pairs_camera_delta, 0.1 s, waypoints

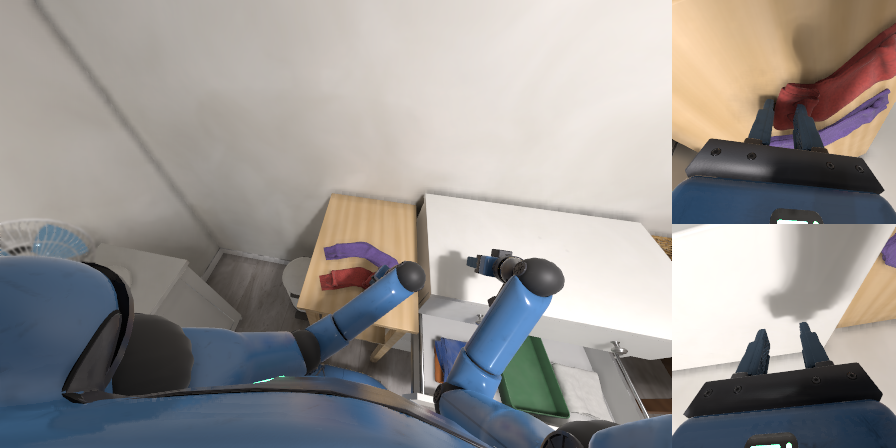R 430 117 669, 12 5 99, -98 -16 13, 44. L 144 209 770, -19 35 92, -73 -68 11, 30. Base. Head 11 52. Camera 1054, 0 -62 -78

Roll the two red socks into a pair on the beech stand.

R: position x=+0 y=+0 z=+0 rotation rx=+0.0 ry=+0.0 rz=+0.3 | L: position x=+0 y=+0 z=-1 rotation rx=-0.2 ry=+0.5 rz=-0.5 grip=-4 | base forward=+1 left=+1 turn_left=+0.0 | head pan=+0.5 tilt=+0.0
